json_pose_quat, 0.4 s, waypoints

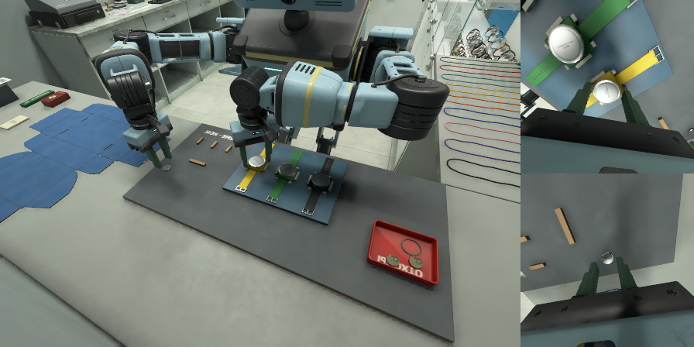R 551 -235 49, -1 1 -100, 100 0 0, 32. L 445 12 48, -1 -1 -100, 66 -75 0, 55. Base. Camera 869 262 493, -61 -35 -71, -45 89 -5
{"right": {"position": [0.551, -0.235, 0.049], "rotation": [0.004, -0.706, -0.708, 0.000], "gripper": 0.032}, "left": {"position": [0.445, 0.012, 0.048], "rotation": [0.001, 0.936, 0.351, -0.004], "gripper": 0.055}, "base": [0.000, 0.000, 0.000]}

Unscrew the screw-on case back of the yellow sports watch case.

{"right": {"rotation": [0.001, -0.706, -0.708, -0.002]}, "left": {"position": [0.444, 0.012, 0.047], "rotation": [0.001, 0.997, -0.080, -0.001]}}
